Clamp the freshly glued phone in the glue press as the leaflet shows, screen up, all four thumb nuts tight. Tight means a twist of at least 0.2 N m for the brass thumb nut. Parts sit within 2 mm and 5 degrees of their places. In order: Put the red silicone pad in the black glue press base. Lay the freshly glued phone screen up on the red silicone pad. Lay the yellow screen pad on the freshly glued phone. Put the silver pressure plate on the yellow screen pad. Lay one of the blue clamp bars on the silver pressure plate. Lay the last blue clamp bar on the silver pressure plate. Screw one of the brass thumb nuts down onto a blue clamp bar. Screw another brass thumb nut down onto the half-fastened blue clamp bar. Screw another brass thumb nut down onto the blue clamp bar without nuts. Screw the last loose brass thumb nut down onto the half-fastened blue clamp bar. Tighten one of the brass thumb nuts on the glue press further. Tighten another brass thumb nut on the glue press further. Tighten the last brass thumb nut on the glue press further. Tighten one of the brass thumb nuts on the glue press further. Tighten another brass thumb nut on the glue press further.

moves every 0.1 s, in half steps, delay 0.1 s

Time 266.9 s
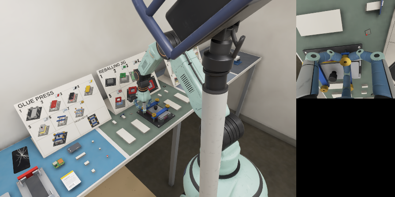C536 R494693486500600500488500599019t500482631i516507631m488511631e527569436

R500498497500576500500m516483484
R500498497500558500500
R500498497500524500500
hold
hold
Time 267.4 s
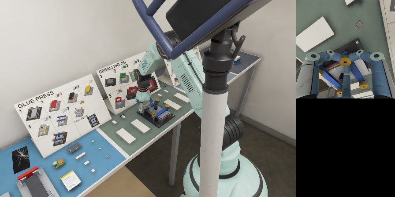C536 R494693486500600500527500596019t500482631i515508631m488511631e527569436

R500498497500548500500
R500498497501598498500
R498498499501618498500m515482483
R498498499500612500500
R498498499502570501500
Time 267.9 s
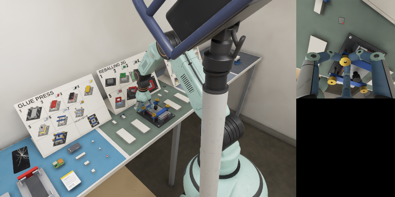C536 R494694486500600500582500558019t500482631i515507631m488511631e527569436

hold
hold
hold
R498498499500546500500i479491484m514481483
R498498499500584500500
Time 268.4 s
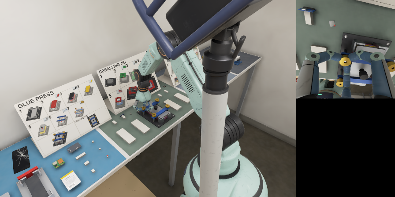C536 R494694486500600500593500536019t500482631i515507631m488511631e527569436

R498498499500562500500
hold
hold
hold
R497498500500550497500t500515490m513480483
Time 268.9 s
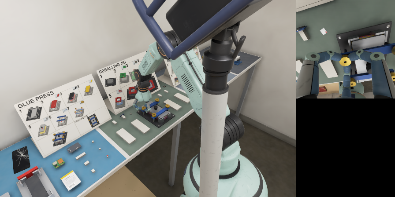C536 R494694486499600500600501501019t500482631i516507631m488511631e527569435

R497498500500598497500
R497498500500616500500
R499498502502608501500
R499498502500568500500
R499498502500528500500i479493485m513479483
